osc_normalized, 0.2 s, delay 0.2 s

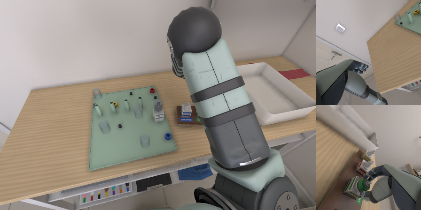R 375 -461 98, 1 0 -100, -76 -65 0, 26, tips 6 20 104, 21 58 105, 5 60 105, -8 36 48. L 457 326 204, 0 0 -100, -100 0 0, 81, tips 13 10 103, 18 -89 104, 3 -89 105, -11 -90 102. Base. Head -33 48. Camera 120 -43 598, 56 -36 -75, -54 -84 0

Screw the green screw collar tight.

[-0.003, -0.001, 0.001, -0.010, 0.010, 0.411, 0.11, 0.009, 0.006, 0.007, -0.004, -0.007, 0.000, 0.001, -0.010, 0.000, 0.000, -0.009, 0.021, -0.001, 0.002, 0.000, 0.000, 0.000, 0.000, -1.00, 0.000, 0.000, 0.000, 0.000, 0.000, 0.000, 0.000, 0.000, 0.000, 0.000, 0.000, 0.000, 0.000, 0.000, 0.000, 0.000, 0.000]
